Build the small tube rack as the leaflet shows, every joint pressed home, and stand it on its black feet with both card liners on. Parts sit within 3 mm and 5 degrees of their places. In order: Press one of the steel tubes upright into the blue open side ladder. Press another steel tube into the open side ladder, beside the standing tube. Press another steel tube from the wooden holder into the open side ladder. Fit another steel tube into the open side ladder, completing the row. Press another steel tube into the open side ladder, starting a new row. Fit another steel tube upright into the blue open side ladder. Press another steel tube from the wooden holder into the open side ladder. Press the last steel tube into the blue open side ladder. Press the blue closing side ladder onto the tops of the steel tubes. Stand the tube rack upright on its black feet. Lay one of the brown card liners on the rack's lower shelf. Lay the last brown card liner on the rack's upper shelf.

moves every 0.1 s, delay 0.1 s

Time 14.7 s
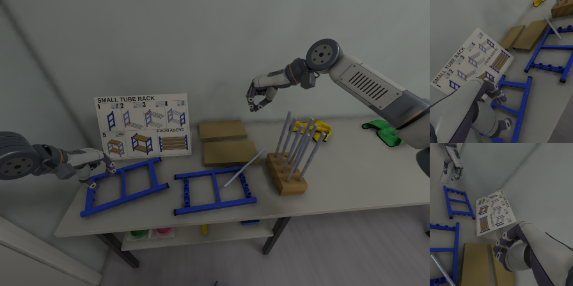C541 R533572377482597513410478538000t516544623i524552625m506551623r490543556l478542551e610554301 L415607330499600500467500406034t515478625i524429626m506429625r490460566l479461560e360555240

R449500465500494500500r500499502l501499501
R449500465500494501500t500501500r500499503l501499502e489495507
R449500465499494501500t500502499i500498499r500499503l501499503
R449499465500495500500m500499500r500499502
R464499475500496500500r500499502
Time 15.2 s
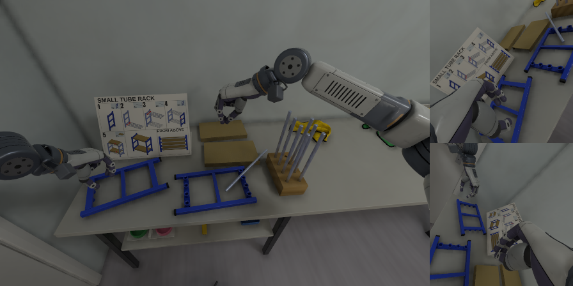C541 R506572358481597511407478528000t516543624i524553625m506552624r490542559l479541553e605553305 L415607330499600500467500406034t515478625i524429626m506429625r490460566l479461560e360555240

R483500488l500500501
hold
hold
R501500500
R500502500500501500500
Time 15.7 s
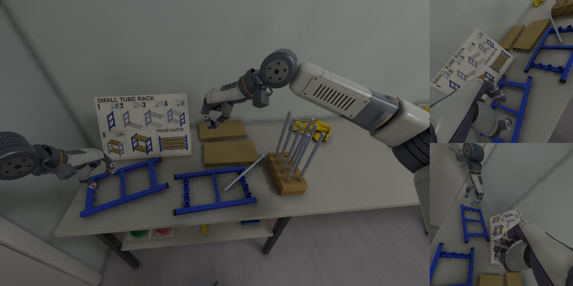C541 R499572353480597511406478526000t516543624i524552625m506551624r490541560l478541555e601552307 L415607330499600500467500406034t515478625i524429626m506429625r490460566l479461560e360555240

R506514502500505499500t500498500i500502500m500504500r500500501l501500501
R514530505500509498500t500490501i501509501m500511501r500500502l501498503
R522544508500514497500t499485501i502513501m500515501l500499504
R524549509500516496500t499487501i500512501r500500502l500499504
R524552509499517496500t500492500i499507500r500500502l500500502e514514489
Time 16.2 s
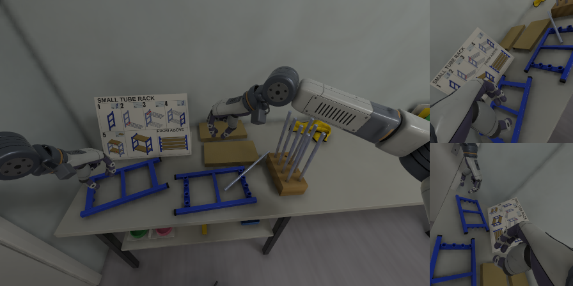C541 R505584356485598513410481539017t515531624i525563626m506564625r490541562l478539558e605555305 L415607330499600500467500406034t515478625i524429626m506429625r490460566l479461560e360555240

R524553509499517496500r500500502e513515489
R525554509500517496500r500500502e511515490
R526554509500517496500
R524553509500516496500r500499501
R521552508500515496500r500499501
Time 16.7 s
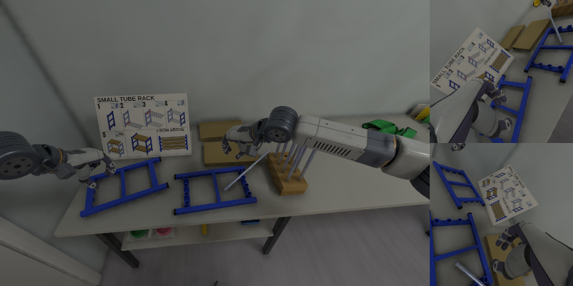C541 R517610360495599515424487563026t515526624i524567626m506567625r490541565l478539559e611563300 L415606330499600500467500406034t515478625i524429626m506429625r490460566l479461560e360555240

R515552506500511497500
R510550504500507498500
R505543502
R502535501500501500500
R500521500e497508499
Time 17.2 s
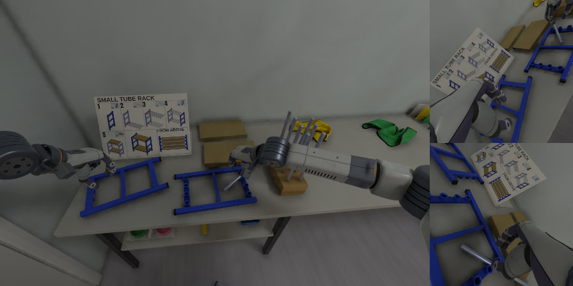C541 R523634363501599514433490573026t515526624i524567626m506567625r490540566l478539559e611575297 L415606330499600500467500406034t515478625i524429626m506429625r490460566l479461560e360555240

hold
hold
hold
hold
R500508502
R500517502
